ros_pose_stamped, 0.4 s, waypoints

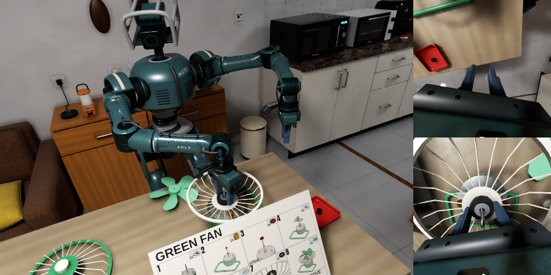R 571 -102 115, 0 0 -100, -100 2 0, 49. L 543 229 195, 0 1 -100, -77 63 0, 28. Base. Camera 1110 -497 759, -72 46 -52, 58 81 -9
right_pose: {position: {x: 0.5714, y: -0.1023, z: 0.1151}, orientation: {x: 0.701, y: -0.713, z: 0.000, w: 0.001}}
right_gripper: {position: 0.0488}
left_pose: {position: {x: 0.5426, y: 0.2289, z: 0.1953}, orientation: {x: -0.428, y: 0.904, z: 0.003, w: 0.000}}
left_gripper: {position: 0.0283}
base: {forward: 0.0000, left: 0.0000, turn_left: 0.000}

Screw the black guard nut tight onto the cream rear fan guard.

right_pose: {position: {x: 0.5717, y: -0.1025, z: 0.1151}, orientation: {x: 0.691, y: -0.723, z: -0.001, w: -0.003}}
right_gripper: {position: 0.0628}
left_pose: {position: {x: 0.5425, y: 0.2289, z: 0.1951}, orientation: {x: -0.428, y: 0.904, z: 0.003, w: 0.000}}
base: {forward: -0.0001, left: 0.0002, turn_left: 0.000}
